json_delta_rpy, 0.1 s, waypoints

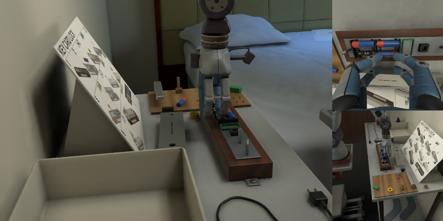R 689 -66 867, 4 -1 -100, 0 100 -1, 21, tips 18 -18 144, 18 19 144, -18 20 146, -18 -21 146. Camera 855 799 1205, -6 -93 -36, -99 9 -5

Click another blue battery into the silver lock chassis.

{"arm": {"position": {"x": -0.2, "y": 0.4, "z": -19.1}, "rotation": {"roll": 0.4, "pitch": -0.7, "yaw": 0.1}, "grip": 0.00, "thumb": {"thumb_x": 0.0, "thumb_y": 12.8, "thumb_z": -4.3}, "index": {"index_x": 0.0, "index_y": -20.1, "index_z": -6.3}, "middle": {"middle_x": 0.0, "middle_y": -24.9, "middle_z": -10.3}, "ring": {"ring_x": 0.0, "ring_y": 24.9, "ring_z": -10.3}}}
